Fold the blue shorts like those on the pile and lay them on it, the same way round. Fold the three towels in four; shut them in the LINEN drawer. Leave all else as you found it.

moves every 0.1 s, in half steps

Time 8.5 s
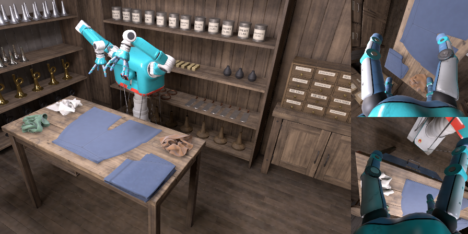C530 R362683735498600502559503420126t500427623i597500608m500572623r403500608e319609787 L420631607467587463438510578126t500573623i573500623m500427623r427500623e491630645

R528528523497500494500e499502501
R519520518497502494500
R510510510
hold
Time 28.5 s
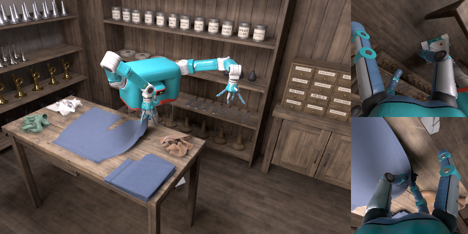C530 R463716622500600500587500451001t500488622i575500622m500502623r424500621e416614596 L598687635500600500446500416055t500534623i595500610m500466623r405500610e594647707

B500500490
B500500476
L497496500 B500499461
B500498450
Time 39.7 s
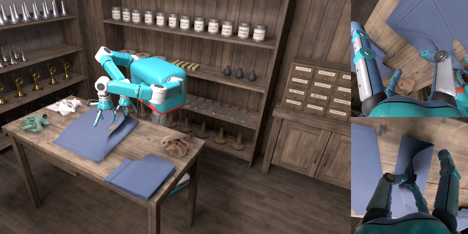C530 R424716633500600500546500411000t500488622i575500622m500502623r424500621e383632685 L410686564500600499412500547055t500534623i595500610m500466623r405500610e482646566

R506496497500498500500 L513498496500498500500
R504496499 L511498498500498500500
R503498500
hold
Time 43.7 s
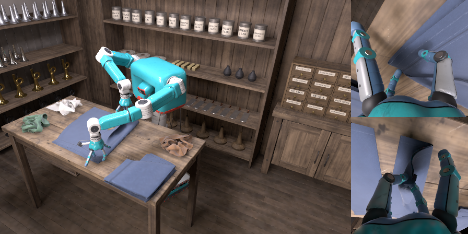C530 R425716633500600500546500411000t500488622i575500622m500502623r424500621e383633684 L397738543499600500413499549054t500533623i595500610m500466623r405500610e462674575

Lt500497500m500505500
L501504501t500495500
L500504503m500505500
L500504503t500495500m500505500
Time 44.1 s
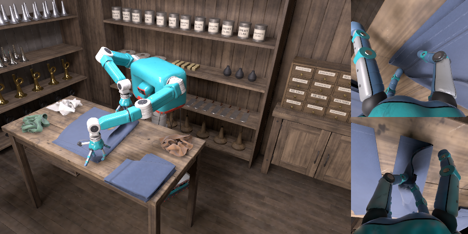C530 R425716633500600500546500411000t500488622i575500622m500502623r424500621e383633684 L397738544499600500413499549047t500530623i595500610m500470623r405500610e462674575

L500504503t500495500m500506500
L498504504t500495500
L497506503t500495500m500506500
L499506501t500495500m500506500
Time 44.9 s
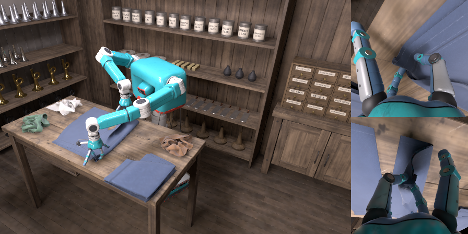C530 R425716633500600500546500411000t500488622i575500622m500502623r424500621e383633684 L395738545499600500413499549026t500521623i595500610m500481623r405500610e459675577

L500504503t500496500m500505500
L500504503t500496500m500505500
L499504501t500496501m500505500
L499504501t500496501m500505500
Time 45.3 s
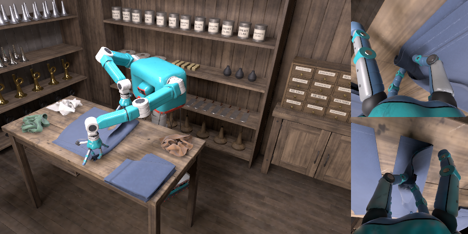C530 R425716633500600500546500411000t500488622i575500622m500502623r424500621e383633684 L394738545499600500413499549017t500517623i595500610m500486623r405500610e458675579

L500504503t500496501m500506500
L500506503t500495500m500506499
L500506503t500495500m500506499
L500506503t500501500m500506499
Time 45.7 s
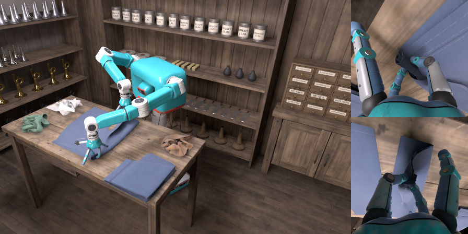C530 R425716633500600500546500411000t500488622i575500622m500502623r424500621e383633684 L393738546499600500413499549008t500512623i595500610m500491624r405500610e457675580

L500504503t500502500m500506500
L501504501m500506499
Lm500508501
Lm500509501
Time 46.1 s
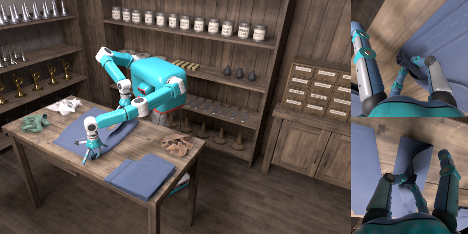C530 R425716633500600500546500411000t500488622i575500622m500502623r424500621e383633684 L393738546500600500413500549006t500514623i595500610m500494626r405500610e456675580

Lt500496499i501500499m500512497r499500499
L500508503t500485492i499500501m500523481r501500501
Lt500475484i496500503m500534466r504500503
Lt500472481i494500505m500537461r506500505
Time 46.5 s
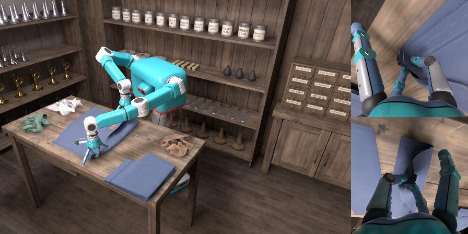C530 R425716633500600500546500411000t500488622i575500622m500502623r424500621e383633684 L392738546500600500413500549001t500511622i592500612m500497625r407500612e456675580

Lt500475483i494500505m500537463r506500505
Li495500504m500538464r505500504
Li495500503r505500503
Lr504500503
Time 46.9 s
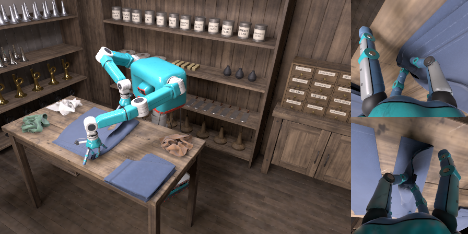C530 R425716633500600500546500411000t500488622i575500622m500502623r424500621e383633684 L392738546500600500413500549001t500511622i586500617m500497625r414500616e456675580

Li498500501
Li495500503r504500502
Li494500503r502500501
R501494501500496500500 L501500501500500500500
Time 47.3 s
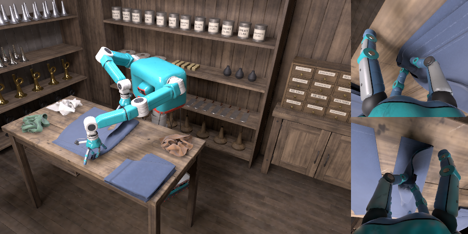C530 R425716633500600500547500412000t500488622i575500622m500502623r424500621e383633684 L392738546500600500413500549001t500511622i581500619m500497625r417500618e456675580

R503490503500490500500 L500494503499500501500i496500502r503500502
R503486506500484500500 L498484504498500504500i496500502r504500502
R504482507500478500500 L497472503497500506500i496500502
R504478507500474500500 L494464505496500507500r502500501
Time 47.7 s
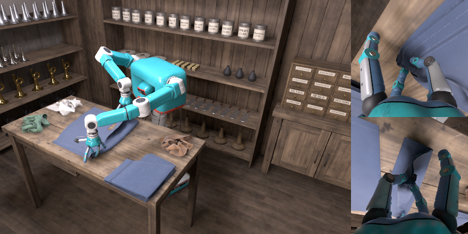C530 R425713634500600500558500419000t500488622i575500622m500502623r424500621e383632685 L392734546497600498413498549001t500511622i576500622m500496625r420500620e459673578

R503478509500472500500 L491462508496500507500r502500501
R504476510500472500500 L487462509496500507500r503500501
R504476510500470500500 L484462509496500507500r502500501
R504476510500470500500 L486464511494500508500r502500501
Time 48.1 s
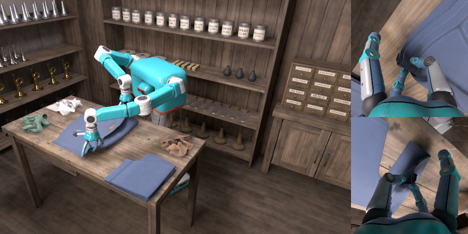C530 R426709636500600500575500434000t500488622i575500622m500502623r424500621e381631687 L388727548492600495413496549001t500511622i575500622m500497625r422500621e461669575

R504476510500470500500e497488508 L484468512494500508500r503500501
R502470511500472500500 L481468512494500508500r502500501
R501464516500476500500 L480468514494500508500
R495460518500484500500 L480470514494500508500r501500500
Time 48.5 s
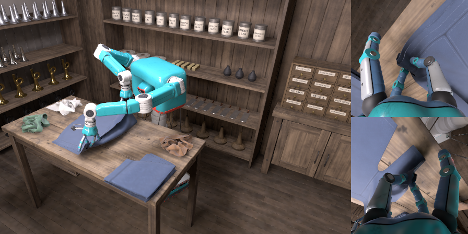C530 R426703638500600500586500449000t500488622i575500622m500502623r424500621e379629689 L384721551486599490413492549001t500511622i575500622m500497625r424500622e462665575

R494456520500492500500 L480470514495500510500
R494456520 L477472513495500510500
R492456521 L475474515494500508500
R489456521 L473478518493500510500
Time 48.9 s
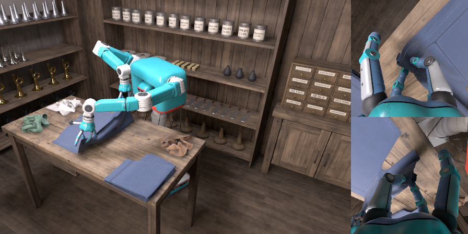C530 R423693642500600500587500451000t500488622i575500622m500502623r424500621e377625694 L379715554479597486414489550001t500511622i575500622m500497625r424500621e461663575

R485458522 L473480518493500510500
R484462524e488480531 L473484518494500508500
R478466526e486480535 L471488519496500507500
R474472527 L471490519496500507500
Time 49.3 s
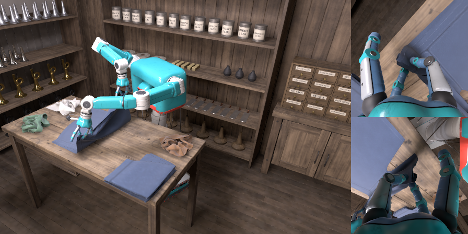C530 R419686647500600500587500451000t500488622i575500622m500502623r424500621e374620701 L372713558474595483415486550001t500511622i575500622m500497625r422500620e458662577

R471476527 L470490517494500508500
R468480527 L468490516494500508500
R468482527 L470490515493500507500
R472484526 L474492513493500507500r504500502
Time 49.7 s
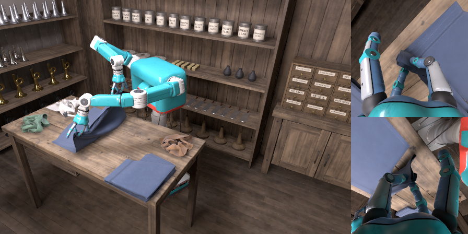C530 R412683652500600500587500451000t500488622i575500622m500502623r424500621e369620709 L365711562470593480415483551001t500511622i575500622m500497625r419500619e454661581

R475484523 L477494511494500505500r504500502
R482486519 L483496505494500505500r504500502
R490490515 L489496502
Lr505500503
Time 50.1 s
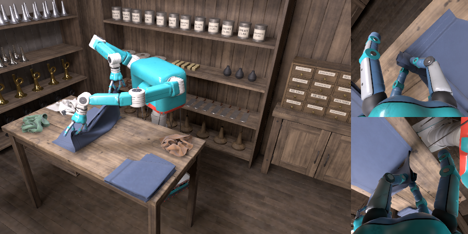C530 R407681655500600500587500451000t500488622i575500622m500502623r424500621e366620714 L362710564467592479416482551001t500511622i575500622m500497625r417500618e452661584

Lr505500503
hold
hold
hold
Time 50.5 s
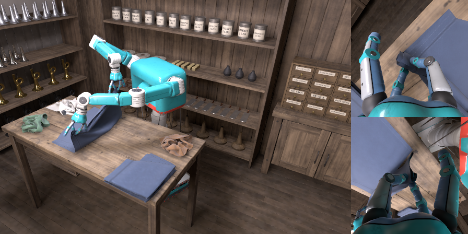C530 R408681655500600500587500451000t500488622i575500622m500502623r424500621e365620714 L362710564467592479416482551001t500511622i575500622m500497625r417500618e451661584

hold
hold
hold
hold
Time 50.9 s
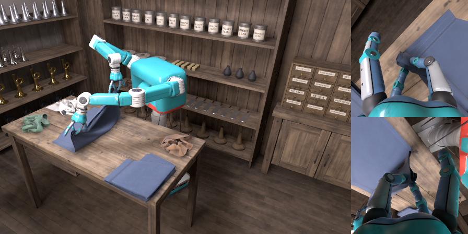C530 R408681655500600500587500451000t500488622i575500622m500502623r424500621e365619714 L362710564467592479416482551001t500511622i575500622m500497625r417500618e451661584

hold
hold
hold
hold
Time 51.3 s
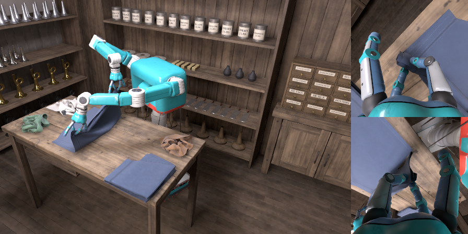C530 R408681655500600500587500451000t500488622i575500622m500502623r424500621e365619714 L362710564467592479416482551001t500511622i575500622m500497625r417500618e451661584

hold
hold
hold
R488500508 L496500496494500505500
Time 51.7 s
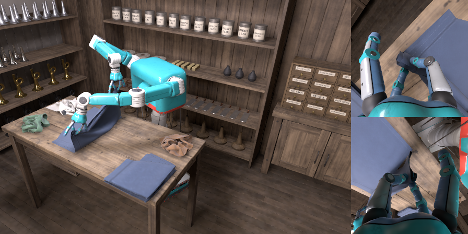C530 R407681655500600500587500451000t500488622i575500622m500502623r424500621e365620714 L362710564467592479416482551001t500511622i575500622m500497625r417500618e451661584

R474504511e490502518 L490500501493500507500
R468508513 L489500502491500505500r506500503
R470506512501498501500 L490500504491500505500
R483502508 L496500501r506500503
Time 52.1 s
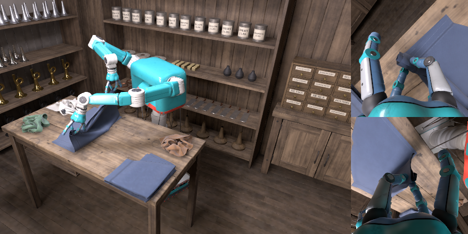C530 R400683657500600500588500452000t500488622i575500622m500502623r424500621e363621718 L359710566464590475417480551001t500511622i575500622m500497625r418500618e451661585

R496498504 L500500497496500504500
L502498496
hold
L502498496497500500500
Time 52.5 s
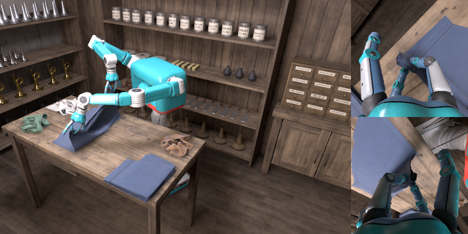C530 R400683657500600500588500452000t500488622i575500622m500502623r424500621e362621718 L359710566463589475417480552001t500511622i575500622m500497625r418500618e451661584

hold
hold
L504498493
R504498502 B500500498
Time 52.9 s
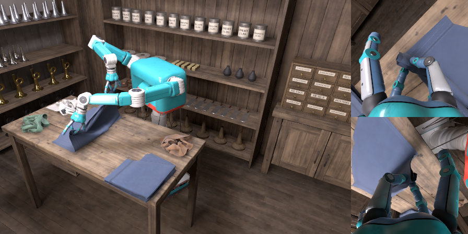C530 R400683657500600500588500452000t500488622i575500622m500502623r424500621e362621718 L359710566463590475417480552001t500511622i575500622m500497625r418500618e451661584

L506500492 B500500496
R503498500 L506500492 B500500493
R504496499 L509498492496498501500 B500500490
R507496499500498500500 L510498490 B500500489
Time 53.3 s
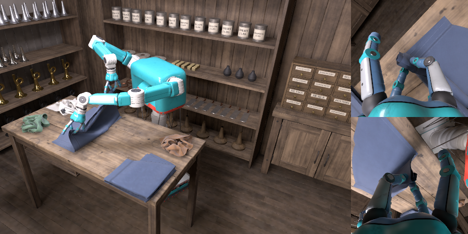C530 R400683658500600500587500450000t500488622i575500622m500502623r424500621e363621719 L358710567463589475417480553001t500511622i575500622m500497625r418500618e451661583

R507496499 L513498488497496500500 B500499488
R506498495500496500500 L516498482 B500499486
R507498493500496500500 L520498478499496501500 B500498485
R510496490500496500500 L525500477499494501500 B500497485
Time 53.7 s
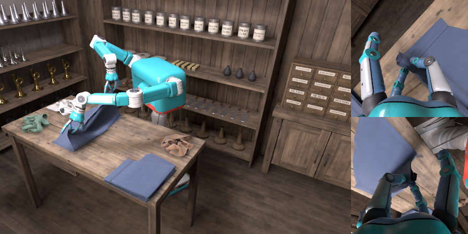C530 R399683659500600500586500449000t500488622i575500622m500502623r424500621e364621722 L356710568463590476418480553001t500511622i575500622m500497625r418500618e449661581

R510496488501494501500 L528500474496494501500 B500497484
R510498488503494500500 L531498471496494501500 B500496482
R510498488500494500500 L532498470499494501500 B500495481
R512496486500492500500 L533500471497492500500 B500494480
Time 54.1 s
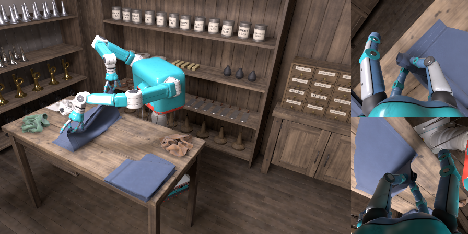C530 R399683659500600500586500449000t500488622i575500622m500502623r424500621e367622723 L355710569462589476418480554001t500511622i575500622m500497625r418500618e448660577

R512496486500492500500 L536500469497492500500 B500494479
R513496485500492500500 L538500467497492500500 B500493478
R513498485500492500500 L538500464497492500500 B501492476
R513498485500492500500 L538500464497492500500 B502491474
